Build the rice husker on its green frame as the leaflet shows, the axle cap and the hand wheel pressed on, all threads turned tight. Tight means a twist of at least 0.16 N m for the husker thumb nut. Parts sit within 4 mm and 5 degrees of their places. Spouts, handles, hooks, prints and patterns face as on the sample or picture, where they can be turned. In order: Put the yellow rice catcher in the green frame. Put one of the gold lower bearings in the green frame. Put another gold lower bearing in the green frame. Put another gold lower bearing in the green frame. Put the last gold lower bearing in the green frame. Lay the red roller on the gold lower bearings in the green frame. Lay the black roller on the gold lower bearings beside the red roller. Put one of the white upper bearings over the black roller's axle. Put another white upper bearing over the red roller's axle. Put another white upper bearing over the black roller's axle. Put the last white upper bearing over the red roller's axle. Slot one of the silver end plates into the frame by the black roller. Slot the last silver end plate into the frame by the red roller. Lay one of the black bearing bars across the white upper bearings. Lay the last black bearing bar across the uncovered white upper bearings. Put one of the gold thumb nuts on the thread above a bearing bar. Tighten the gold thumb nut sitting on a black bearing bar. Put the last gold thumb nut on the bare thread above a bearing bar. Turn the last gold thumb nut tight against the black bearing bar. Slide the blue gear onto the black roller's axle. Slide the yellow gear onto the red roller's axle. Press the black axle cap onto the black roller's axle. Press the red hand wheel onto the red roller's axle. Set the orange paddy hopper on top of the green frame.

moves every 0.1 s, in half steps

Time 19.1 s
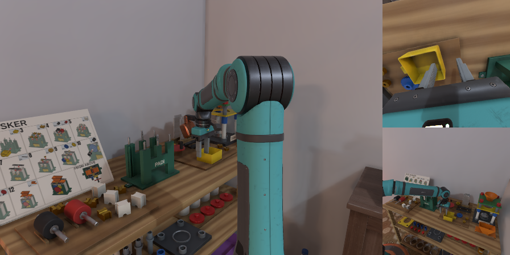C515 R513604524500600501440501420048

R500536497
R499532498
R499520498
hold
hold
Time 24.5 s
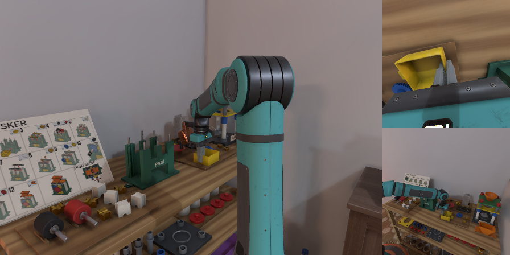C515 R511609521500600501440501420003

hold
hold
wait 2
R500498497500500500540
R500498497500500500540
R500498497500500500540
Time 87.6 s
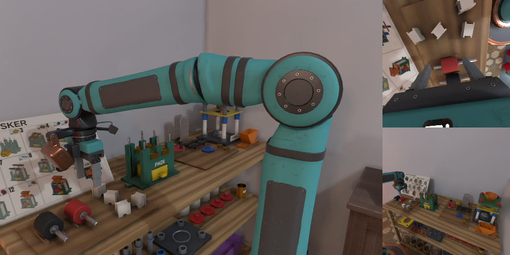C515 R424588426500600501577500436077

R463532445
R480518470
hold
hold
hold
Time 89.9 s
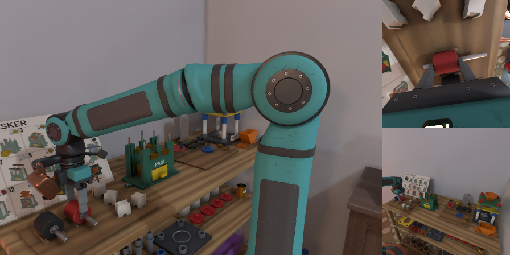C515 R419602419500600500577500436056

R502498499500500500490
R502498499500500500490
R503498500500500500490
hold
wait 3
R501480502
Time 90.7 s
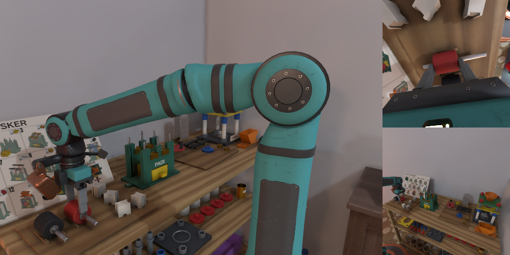C515 R419602419500600500577500437056

R505460509
R513434528
R523420553
R535414577500502500500
R544414591
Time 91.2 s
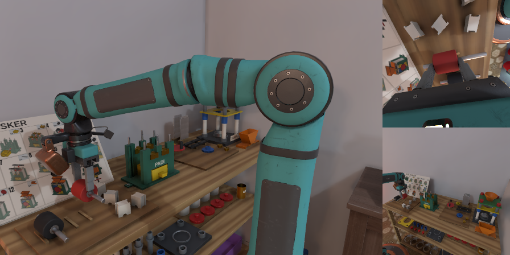C515 R422588429500600500577500436056

R552418597
R556418599
R559422599
R560424601
R560428601
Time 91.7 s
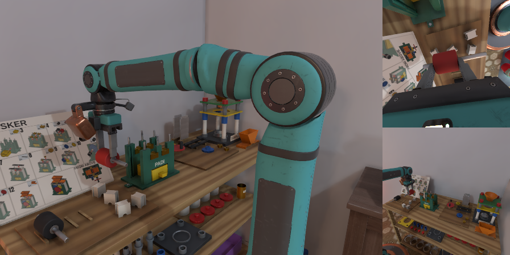C515 R434571451500600500577500436056

R562430602
R563434604
R566436604502502499500
R567440605
R569444607
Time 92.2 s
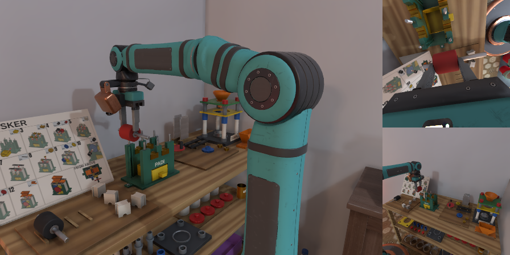C515 R448558474500600500576500435056

R569454609
R569464609
R566484606
R563506599
R546542573
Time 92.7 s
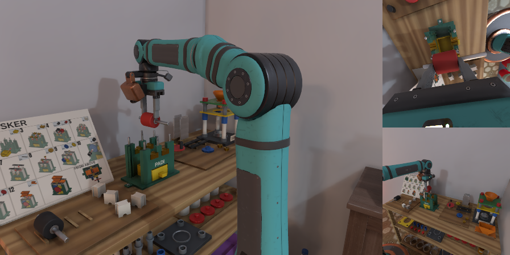C515 R463554497500600500576500435056

R528568545
R510582518
R501580504
R499568498
R500554497
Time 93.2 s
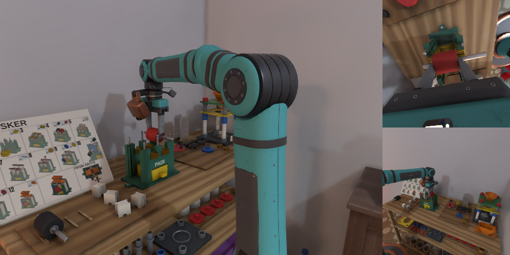C515 R465571501500600500576500435056

R500532497
hold
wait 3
R500496497500502500500
R500502497
R500514497
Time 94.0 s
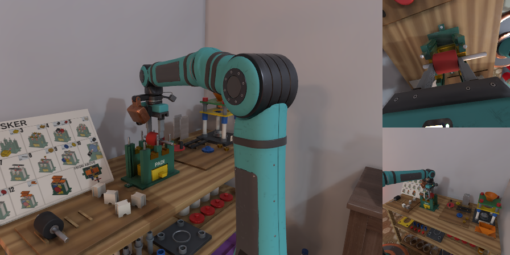C515 R465574501500600500576500435056

R500524497
R500530497
R500528497498502501500
R502522499
R502512499
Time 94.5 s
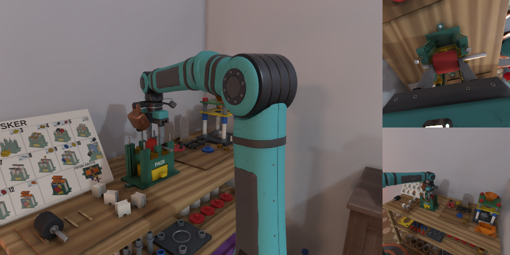C515 R465581501500600499575500434056

hold
hold
hold
R500498497500500500510
R500498497500500500508
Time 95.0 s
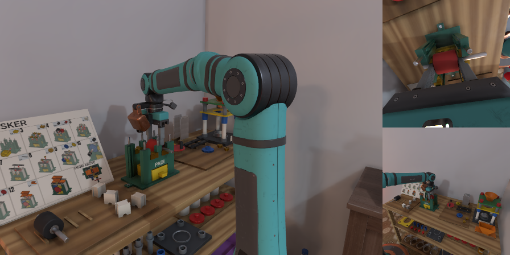C515 R465582501499600499575500434065

hold
hold
R502498499
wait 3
R500498497
R499498496
hold
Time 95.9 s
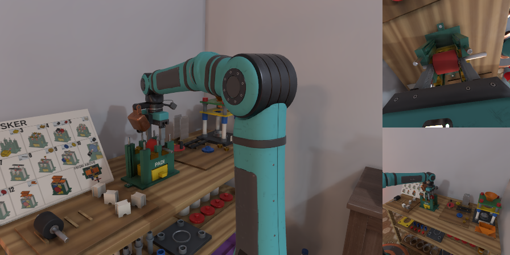C515 R465582501500600499575500434064

hold
hold
R500478497
R500458497
R500428497
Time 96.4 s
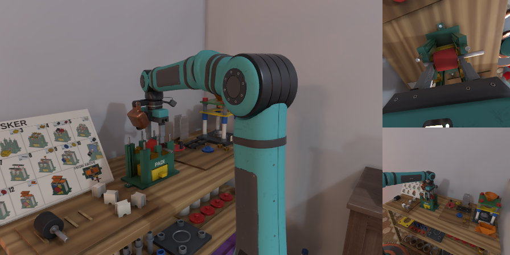C515 R464578501499600499575500434064

R500414497
R494412490
R483426478502498499500
R470454457
R460478439500498500512
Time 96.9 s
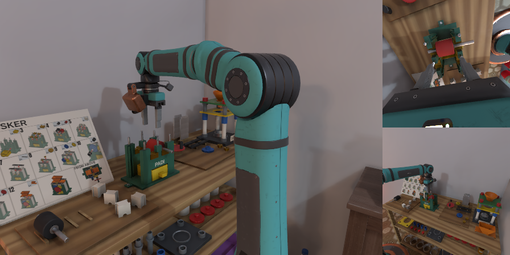C515 R461563497500600500576500435064

R451500416
R443514401500498500500
R439524389
R439528386
R441532387
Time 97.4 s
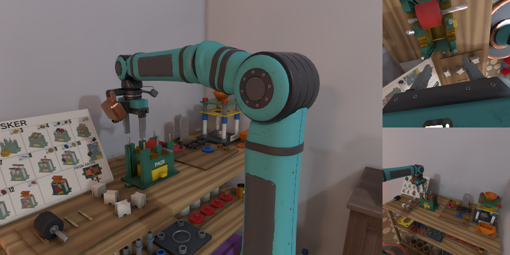C515 R448567475501600500576500435076

R441534387
R441536390498498501500
R440536389
R440536391
R439538390
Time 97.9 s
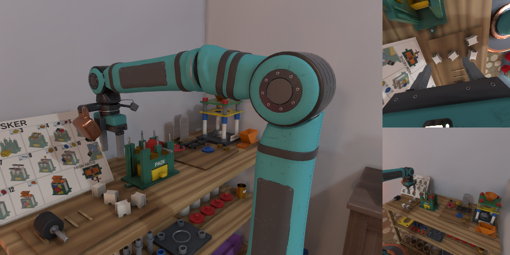C515 R435575450501600500577500436076

R440538391
R437538391
R437538391498498501500
R436538392
R436538392
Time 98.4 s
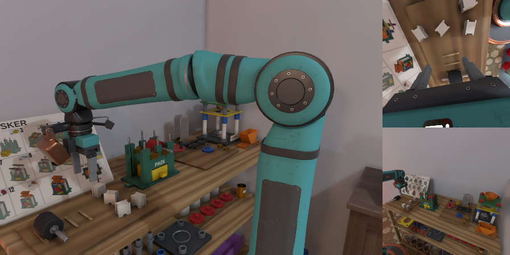C515 R421584426501600500577500437076

R434536394
R435534398
R438532403
R448526421
R463518442
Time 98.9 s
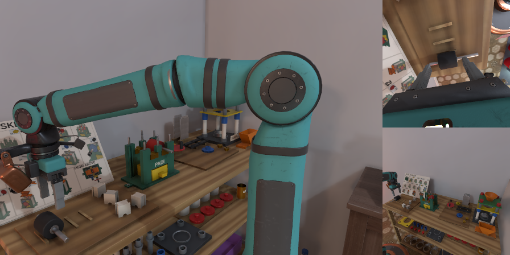C515 R407591406501600500577500437076

R480508470
hold
R500498497
hold
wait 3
R503498503
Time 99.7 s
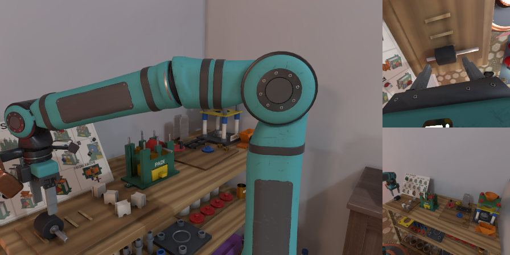C515 R406592403500600500577500437076

hold
hold
hold
R504510499
R504524499
R504536499
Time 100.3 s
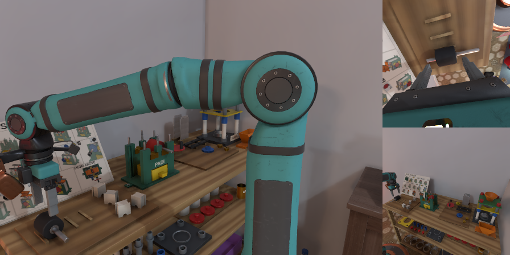C515 R406594403500600500577500437076

R503538500
R503536500
R503532500
R503518500
hold
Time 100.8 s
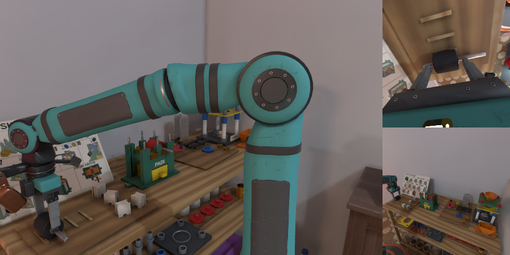C515 R406602403500600500577500437076

hold
R503498500501500502460
R503498500501500502460
R503498500500500500460
R502496499500500500460
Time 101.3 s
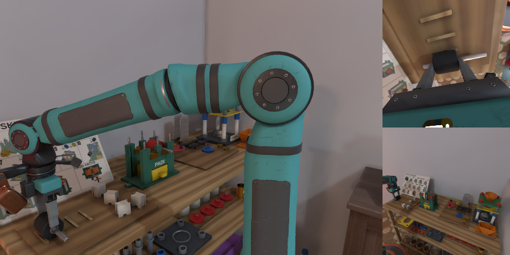C515 R406602403500600500577500437056

R502496499500500500490
R502498499500500500490
R503498500500500500490
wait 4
R504480502
R506460508
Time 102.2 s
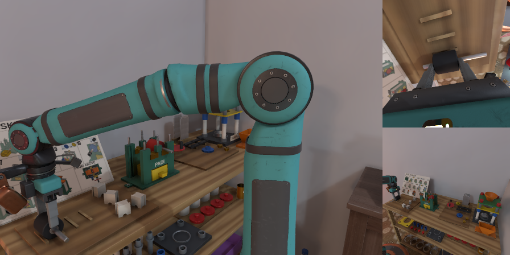C515 R406602403500600500577500437056

R515438531
R526424557
R538420580
R544420591
R549422597
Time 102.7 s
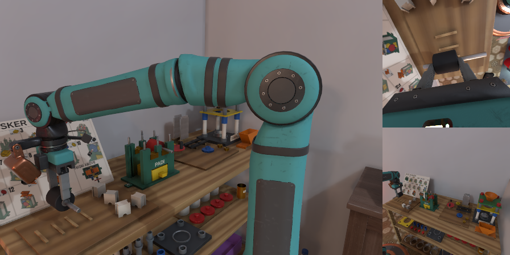C515 R411587416500600500577500437056

R554424601
R557428601
R558430602
R558434602
R559436604
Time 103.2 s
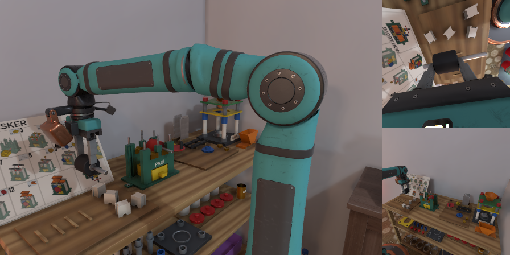C515 R423572438500600500577500437056

R562440604502502499500
R563444606
R565448607
R567452608
R570458609
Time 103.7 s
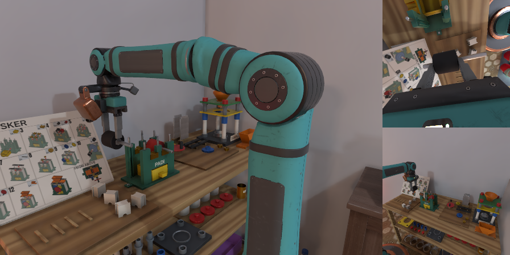C515 R437560461500600500577500436056

R571468610500502500500
R571482610
R570498608
R561522590
R547544568
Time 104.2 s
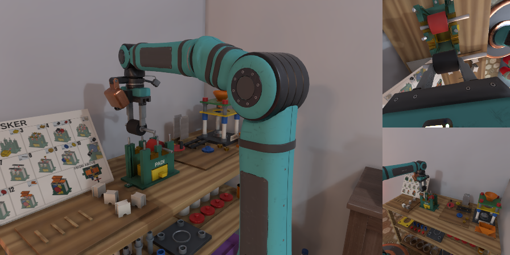C515 R452558485499600499576500435056

R528560539
R516568518
R505564506502502499500
R503554500
R500530497
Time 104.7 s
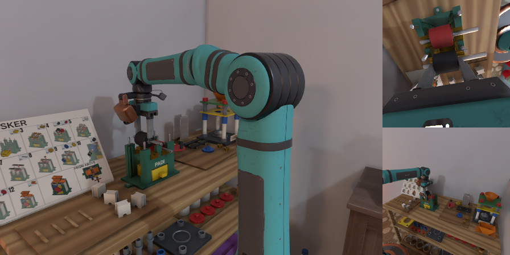C515 R456572491500600500576500435056

R500512497
hold
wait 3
R500496497
R499496496
hold
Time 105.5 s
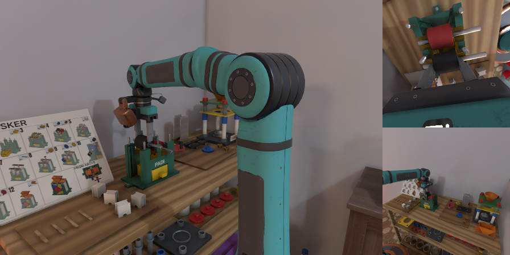C515 R455574490500600500576500435056

hold
hold
R502508499
R502520499
R502530499500498503500
R502530499
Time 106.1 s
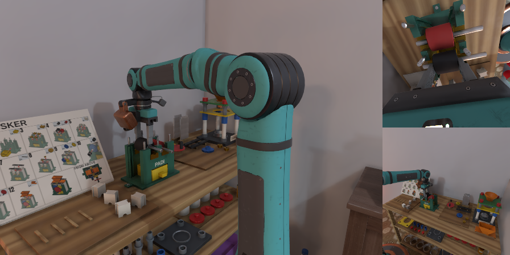C515 R455578490500600500576500435056

R503524497
R502518499
hold
hold
hold
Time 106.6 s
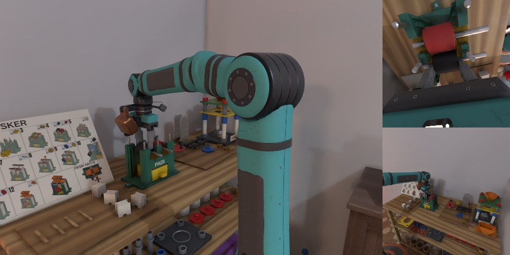C515 R455582490499600500576500435056

hold
R502498499500500500510
R502498499500500500508
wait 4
R500498497
hold
hold
hold
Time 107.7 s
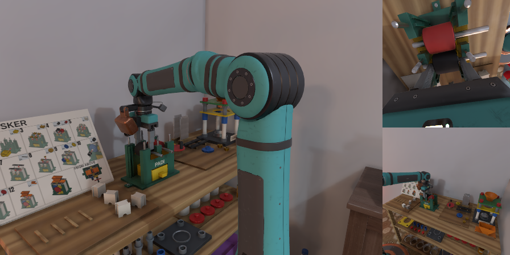C515 R455582490499600500576500435064

R502480499
R502460499
R502430499
R500416497
R492420488500498500500
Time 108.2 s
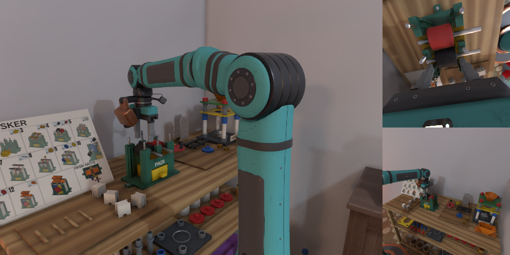C515 R456572491499600500576500435064

R482438476500494500500
R461470454502488499500
R442494436502482499482
R425520419500480500500
R420534413500480500500
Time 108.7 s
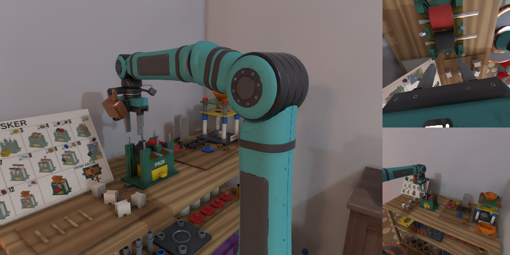C515 R446566481500600500582500443045

R420550414500480500500
R426562417500482500500
R431574425498484501500
R437584430498486501500
R443592437498488501500
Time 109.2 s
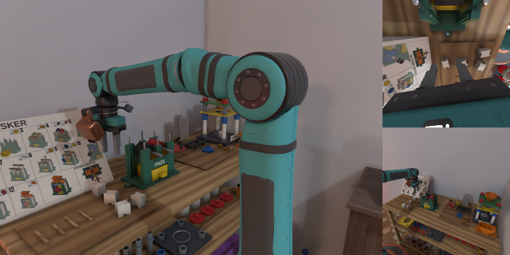C515 R430580463500600500589500454046

R452592446501490502500
R465576459501494502500
R476554472
R489528485498498501500
R497512493
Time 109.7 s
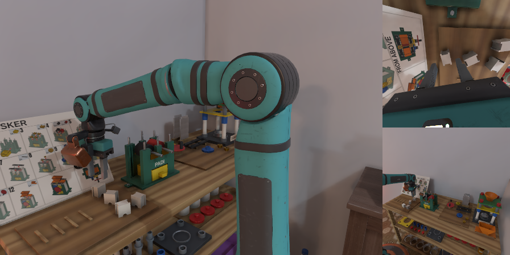C515 R422596455500600501591500459046

hold
hold
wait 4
R503498501
hold
hold
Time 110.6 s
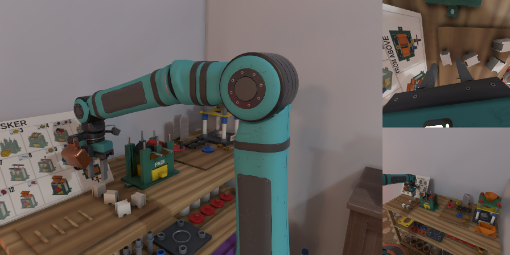C515 R422597455500600500591500459046

hold
R502514499
R502532499
R500546500
R500542500
R501526497
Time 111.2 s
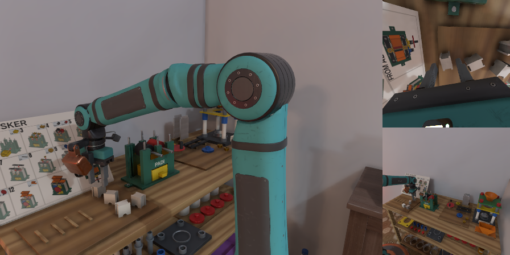C515 R422604455500600500591500459046

hold
hold
R502498499501500502460
R500498500501500502460
R502498499500500500465
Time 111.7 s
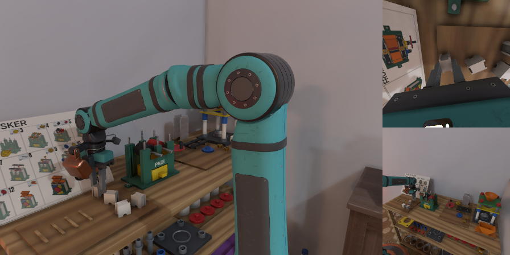C515 R422605455500600500591500459025

R502498499
hold
hold
R502480499
R503462501
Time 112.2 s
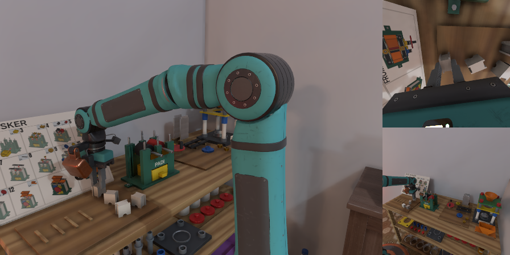C515 R422604455500600500591500459024

R504438509501502502500
R508424518
R516410535500504500500
R523400549500506500500
R529394562500508500500
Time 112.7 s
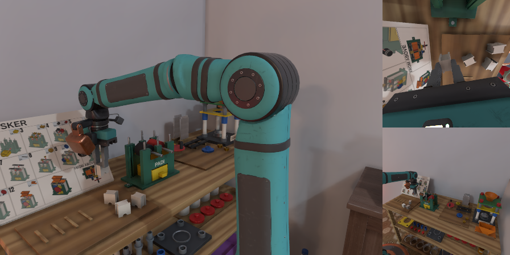C515 R424586461499600500590501456024

R534394566500508500500
R536396569501510497500
R541400571501512497500
R547410577502514499500
R556420581500518500500
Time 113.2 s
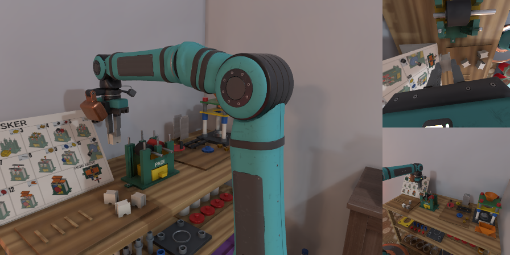C515 R433564477500600500586500449024

R566444589500522500500
R568468592502524499500
R562492586502522499500
R551508570502518499500
R532530544
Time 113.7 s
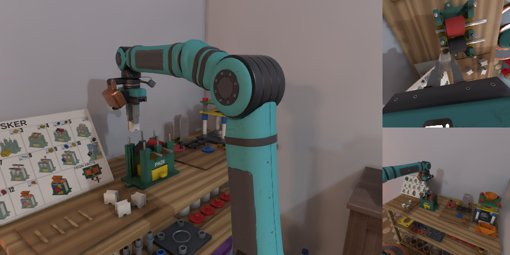C515 R446560496500600500576500436024

R515550521
R505556506
R500548500
R500530497
hold
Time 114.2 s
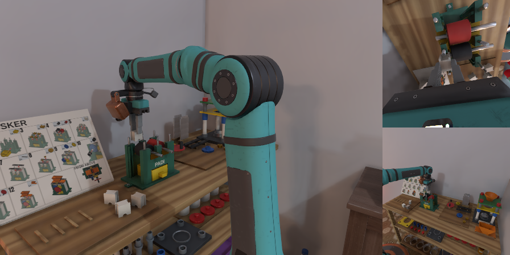C515 R447570498500600500576500435024

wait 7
R500498497
hold
hold
R500504497
R500510497
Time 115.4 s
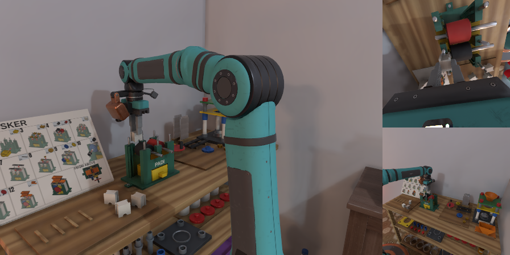C515 R447571498500600500576500435024

R500514497
R500510497
R500506497
hold
hold
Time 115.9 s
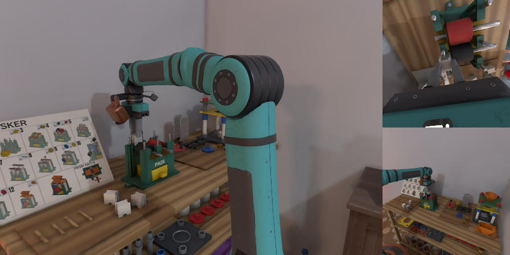C515 R447573498500600500576500435024

hold
R502510499
R502520499
R502526499501500502500
R500520497
R500510497
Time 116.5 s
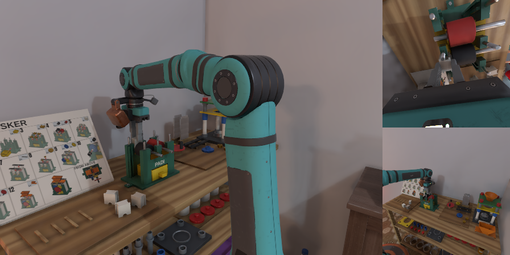C515 R447577498500600500576501435024

hold
hold
R500498500500500500510
R502498499500500500509
hold
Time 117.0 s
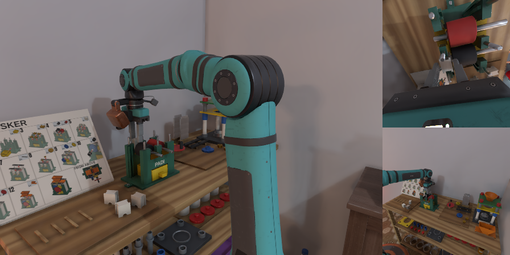C515 R447578498500600500576501435033

hold
hold
hold
R500478497
R500456497
R500428497
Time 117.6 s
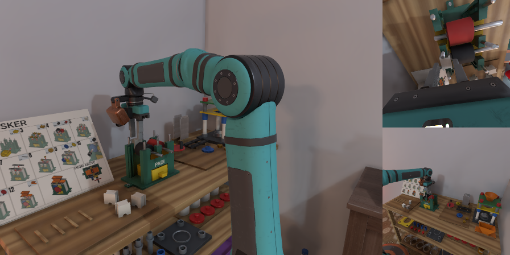C515 R447573497500600500576501435033

R500418494
R500430479500502500500
R502458456500504500500
R503492424500508500500
R504514395500512500512
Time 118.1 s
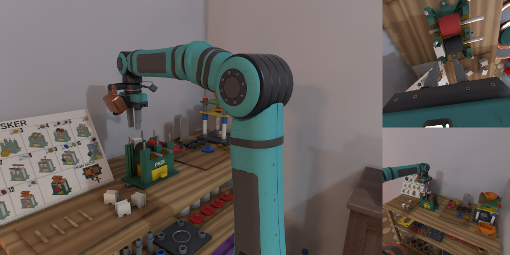C515 R447564489500600500574501433033

R504530378500512500500
R505540373500512500500
R503548374500512500500
R504554374500512500500
R503556378499512501500
